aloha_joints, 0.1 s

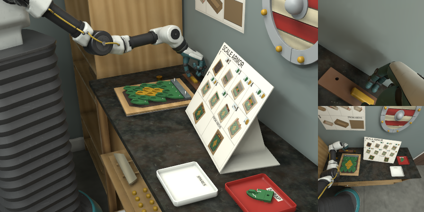R joints 39 14 50 -4 -55 24, 624 -409 42, 0 0 -100, 88 -47 0, 27, tips 15 26 125, 24 68 126, 6 68 125, -10 40 66, -21 39 60. Torso joints 456. Base. Camera -675 -1574 748, 61 66 -44, 72 -69 -4
[0.672, 0.236, 0.880, -0.072, -0.963, 0.421, 0.28, 0.015, 0.026, 0.125, 0.024, 0.068, 0.126, 0.006, 0.068, 0.125, -0.010, 0.040, 0.066, -0.021, 0.039, 0.060, 0.456, 0.000, 0.000, 0.000]

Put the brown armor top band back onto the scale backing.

[0.678, 0.230, 0.815, -0.085, -0.904, 0.432, 0.28, 0.015, 0.026, 0.124, 0.024, 0.067, 0.125, 0.006, 0.068, 0.124, -0.011, 0.040, 0.066, -0.021, 0.039, 0.059, 0.456, 0.000, 0.000, 0.000]
